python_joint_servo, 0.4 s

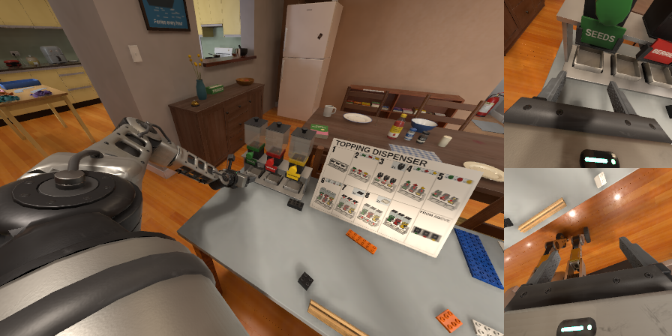R joints 103 78 -98 143 -85 91 -116, 272 -260 260, 0 0 -100, 0 -100 0, 110. L joints 66 70 -118 81 -33 -28 -40, 509 513 58, 82 21 -53, 24 -97 0, 77. Torso joints 474. Base. Head 45 38. Camera 101 61 580, 56 56 -61, 71 -71 0
right.servo_j([1.803, 1.369, -1.714, 2.489, -1.475, 1.585, -2.024])
right.gripper.move(0.110)
left.servo_j([1.160, 1.220, -2.056, 1.417, -0.571, -0.490, -0.695])
left.gripper.move(0.077)
torso.move(0.474)
base.move(0.000, 0.000, 0.000)
head.move(0.786, 0.662)

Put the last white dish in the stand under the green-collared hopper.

left.servo_j([1.300, 1.538, -2.063, 1.835, -0.375, -0.536, -1.056])
